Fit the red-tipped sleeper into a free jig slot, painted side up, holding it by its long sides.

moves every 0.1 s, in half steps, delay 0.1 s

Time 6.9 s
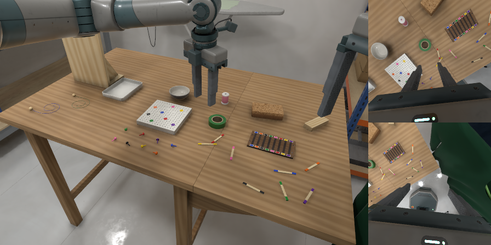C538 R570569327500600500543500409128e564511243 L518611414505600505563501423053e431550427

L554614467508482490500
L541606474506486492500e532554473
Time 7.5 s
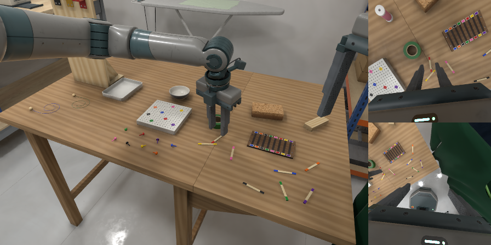C538 R570569327500600500542500409128e564511243 L527634409509599509570500429038e438562421

hold
hold
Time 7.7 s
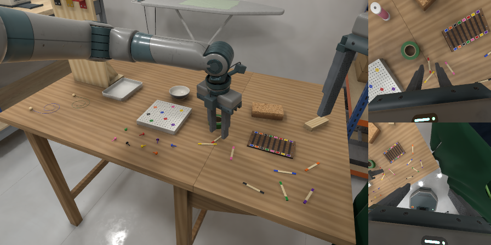C538 R570569327500600500542500409128e564511243 L527635409509599509570500429038e438562421

hold
L497510500501500499485
L497522500501500499482
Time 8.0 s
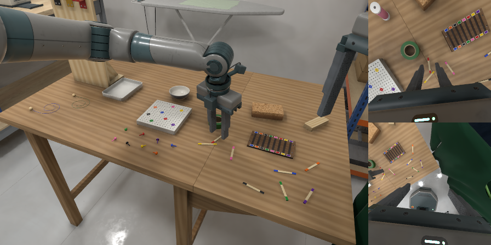C538 R570569327500600500542500409128e564511243 L527635409510599510570500429038e438562421

L497526500
L497522497
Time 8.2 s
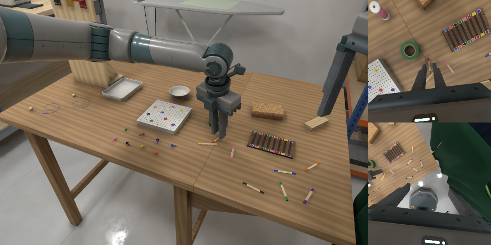C538 R570569327500600500542500409128e564511243 L527637409510599510570500429020e437563421

L499514499
L499508499
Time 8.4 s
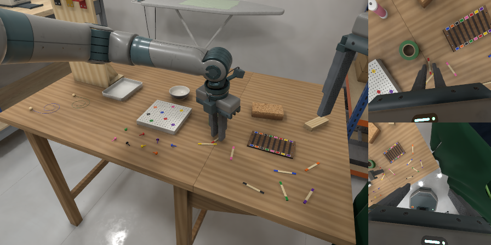C538 R570569328500600500543500409128e564511243 L527639409510599510570500429020e437564421

L499504499
hold
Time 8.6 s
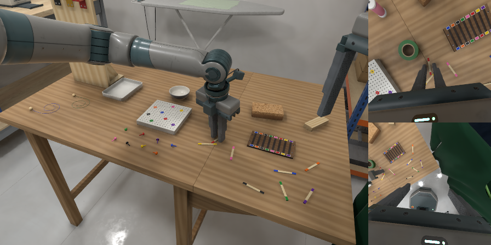C538 R570569328500600500543500409128e564511243 L527640409510599510570500429020e437564420

hold
hold
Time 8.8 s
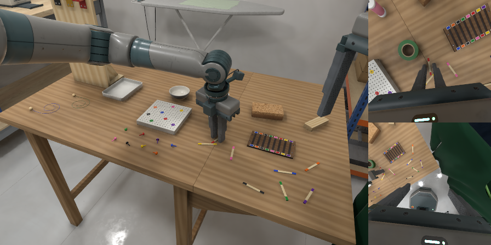C538 R570569328500600500543500409128e564511243 L527640409510599510570500429020e437565420

L499498499500500500480
hold
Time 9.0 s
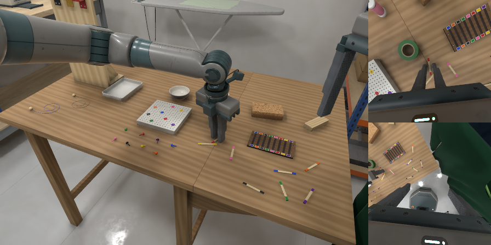C538 R570569328500600500543500409128e564511243 L527640409510599510570500429011e437565420

hold
hold
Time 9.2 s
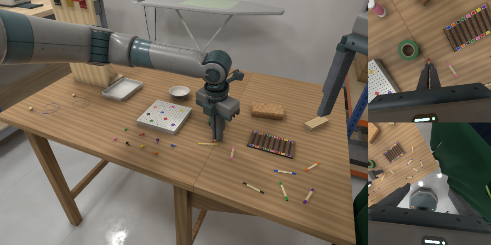C538 R570569327500600500543500409128e564511243 L527640409510599510570500429005e437565420

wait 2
L509484495501498499500
L524472491500496497500
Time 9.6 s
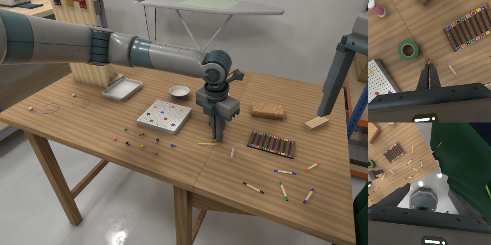C538 R570569327500600500543500409128e564511243 L527640409510599510571500429005e437565420

L553462484502490493500
L579462480503482489500
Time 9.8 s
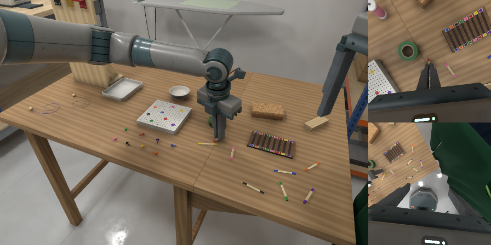C538 R570569328500600500543500409128e564511243 L530637408511599510572499431005e440564420

L603468474505478485500
L616476470507474480500
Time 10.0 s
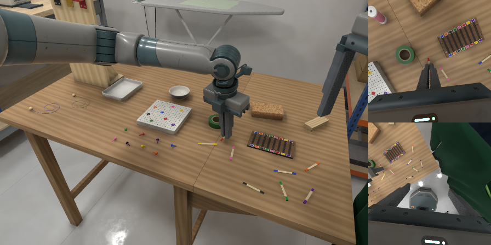C538 R570569327500600500543500409128e564511243 L538635407514598512576497435005e445565418

L623484469505472479500e593510451
L626490469507472478500
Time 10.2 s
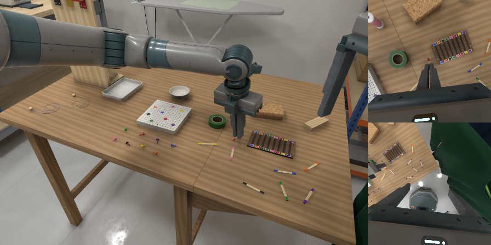C538 R570569327500600500542500409128e564511243 L548634404518597515580494441005e452566414

L626494469507472478500
L622500470507472480500
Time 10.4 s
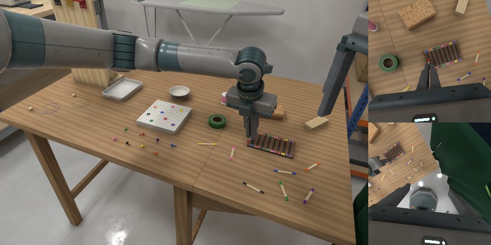C538 R570569328500600500543500409128e564511243 L558633402522596518584491447005e460566410

L610502473507476480500
L595506476506478483500
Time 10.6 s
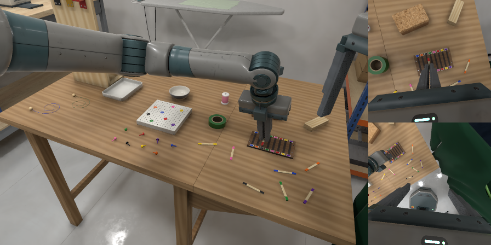C538 R570569327500600500543500409128e564511243 L567634400525595521587487453005e467567405

L573510479505484487500
L553510484503490492500
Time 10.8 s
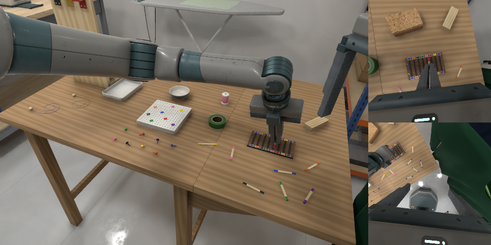C538 R570569327500600500543500409128e564511243 L574634399527593523589484458005e472568400

L532506490
L516502496502498496500
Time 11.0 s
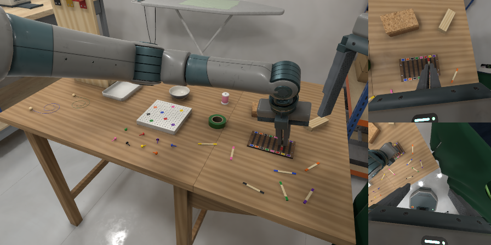C538 R570569327500600500543500409128e564511243 L577635398528593524590483459005e474569398

hold
hold
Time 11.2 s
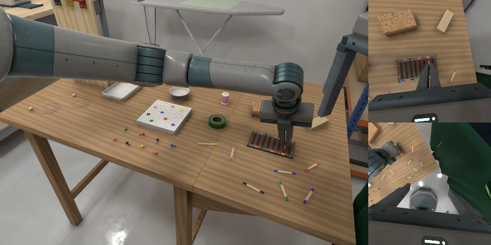C538 R570569327500600500543500409128e564511243 L578636398529592525590483459005e475569397

hold
hold
hold
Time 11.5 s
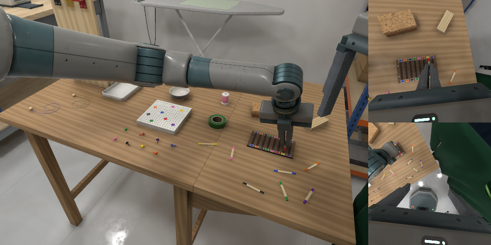C538 R570569327500600500542500409128e564511243 L578636398529592525590483459005e475569397

hold
L497498500
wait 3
L497502497
L497506497499500501500
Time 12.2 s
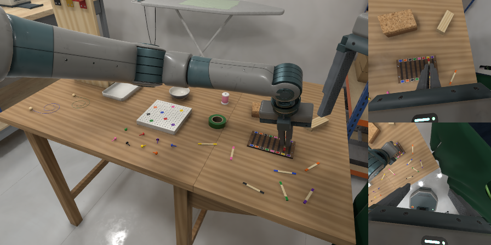C538 R570569327500600500543500409128e564511243 L578636398529592525590483459005e474569397

L497508497
L497506497
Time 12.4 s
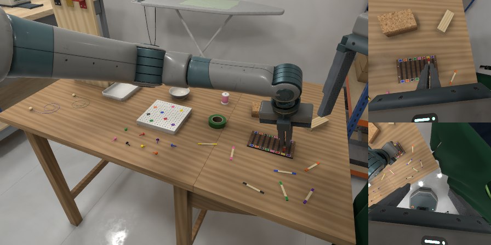C538 R570569327500600500543500409128e564511243 L578636398529593525590483460005e475570397

hold
L496500496
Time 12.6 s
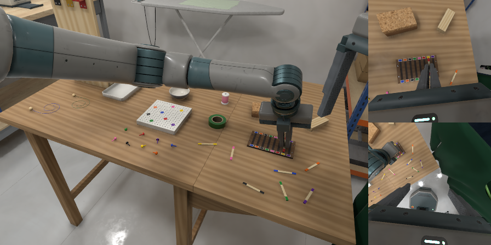C538 R570569327500600500543500409128e564511243 L578637398529593524590483460005e475570397

L496500496498502510500
L497502497496502520500
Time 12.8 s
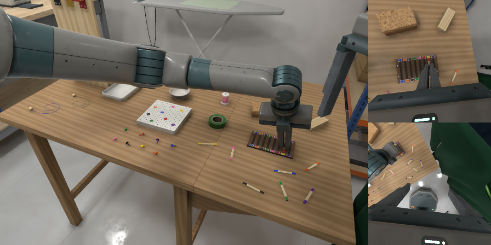C538 R570569327500600500543500409128e564511243 L578637398528593524590483460005e475570397

L499504499494502529500
L500504497491502532500
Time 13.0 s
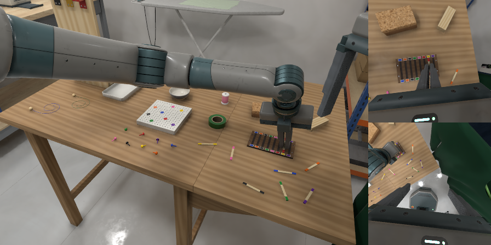C538 R570569327500600500542500409128e564511243 L578638398523595523590488459005e479568394

L499504499489502529500
L499504499485502522500
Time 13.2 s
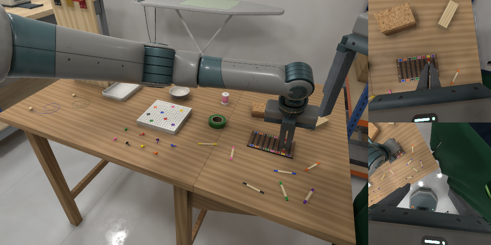C538 R570569327500600500542500409128e564511243 L578638398514597520591495459005e484565390

L499502499488500514500
hold
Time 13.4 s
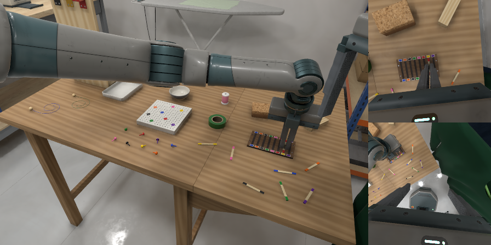C538 R570569327500600500543500409128e564511243 L578639398508598516591499459005e488563387

hold
hold
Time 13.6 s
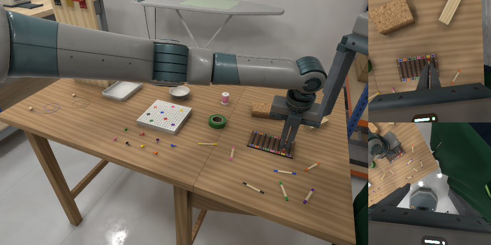C538 R570569327500600500543500410128e564511243 L578639398506599514591500459005e489563386

hold
hold
L497500497500500500513
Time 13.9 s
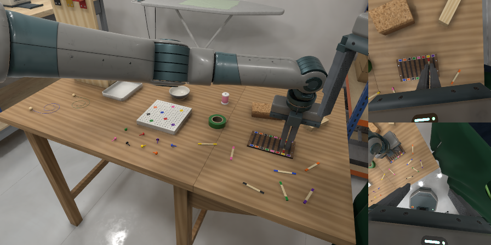C538 R570569327500600500543500409128e564511243 L578639398506599514591500459005e489563386

hold
hold
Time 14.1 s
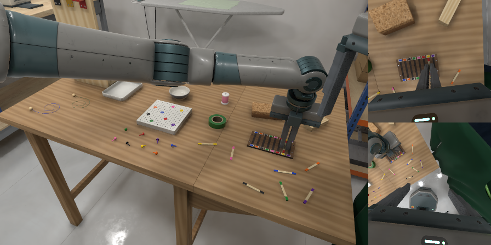C538 R570569327500600500543500409128e564511243 L578639397506599514591500459018e489563386

L497500500
L497490500
L496474498
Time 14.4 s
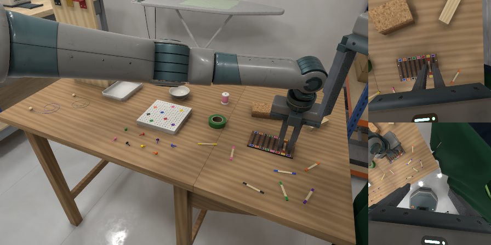C538 R570569327500600500542500409128e564511243 L578639397506599514591500459018e489563386

L492448497500500500520e499476517
L486420494
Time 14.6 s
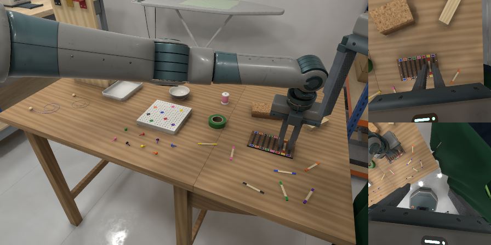C538 R570569327500600500542500409128e564511243 L578636397506599514591500459032e488562387

L478404490500500500525
L471396486
